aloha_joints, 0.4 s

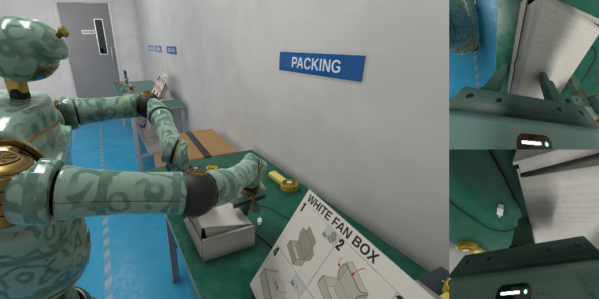R joints 88 11 -95 53 117 -71 -32, 628 -31 63, 7 34 -94, -100 2 -7, 0. L joints 102 10 -107 102 102 -88 30, 461 -8 109, 20 0 -98, 98 -1 20, 67. Torso joints 270. Base. Camera 259 -729 605, 37 85 -37, 91 -41 -2
[1.777, 0.175, -1.869, 1.772, 1.772, -1.530, 0.522, 0.60, 1.535, 0.190, -1.663, 0.924, 2.050, -1.238, -0.553, 0.00, 0.270, 0.000, 0.000, 0.000]

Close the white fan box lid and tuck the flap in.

[1.751, 0.174, -1.866, 1.741, 1.813, -1.524, 0.478, 0.60, 1.531, 0.192, -1.665, 0.928, 2.046, -1.232, -0.551, 0.00, 0.269, 0.000, 0.000, 0.000]
